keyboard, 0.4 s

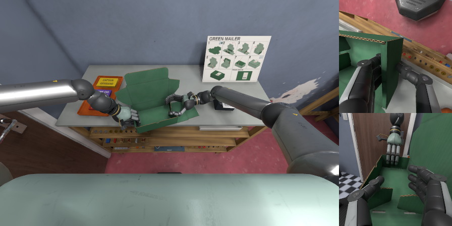R 0 558 401, -96 7 -28, -29 -21 94, 54, tips 0 -35 145, 23 36 146, 0 36 146, -23 38 146. L -199 598 326, 34 93 11, -89 36 -29, 4, tips 0 8 140, 23 -13 145, 0 -13 145, -23 -13 145. Base. Head 0 57. Camera 1466, 0 84 54, 100 0 0

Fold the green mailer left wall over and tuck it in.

R> z4 L> a3 r5 s1 i4 l10 x4 thumb 0 -2 -1 index 0 2 -1 middle 0 4 -2 ring 0 3 -2
